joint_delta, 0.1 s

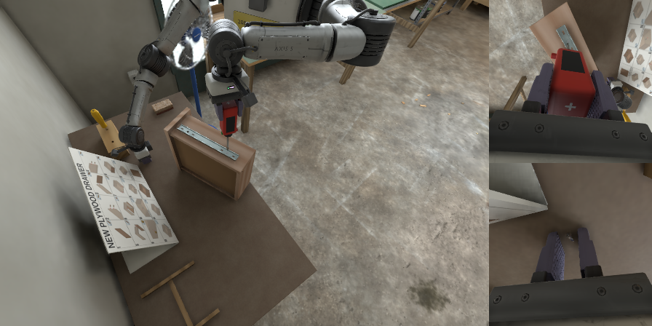R joints 50 24 -66 41 62 -67 -130, 609 -315 794, -1 0 -100, -57 -82 0, 20. L joints 107 25 -98 87 97 -92 -75, 582 107 1261, 11 8 -99, 69 -72 2, 42. Torso joints 466. Base. Camera 976 299 1700, -50 -17 -85, -39 92 5

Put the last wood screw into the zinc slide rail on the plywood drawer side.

R501495500489499504496500 L501500501499501499499490 B500500500
